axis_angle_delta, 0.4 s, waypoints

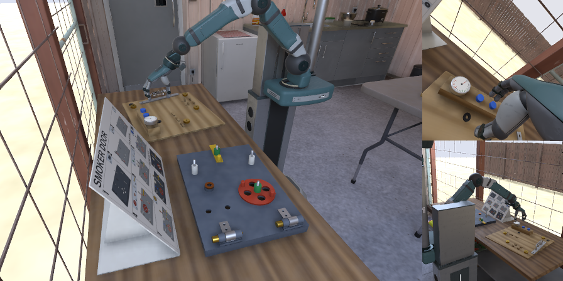R -7 -655 138, 0 1 -100, -12 -99 -1, 65, tips 15 7 124, 24 87 126, 6 87 125. Base. Camera 1078 -796 581, -80 29 -53, 33 94 1

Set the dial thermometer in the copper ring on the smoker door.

position: 6.6 -5.3 -1.3; rotation: -0.04 -0.07 1.00 5.5; gripper: 6.5; thumb: 0.0 -0.1 0.0; index: 0.0 0.0 0.0; middle: 0.0 0.0 0.0
base: 0.0 0.0 0.0
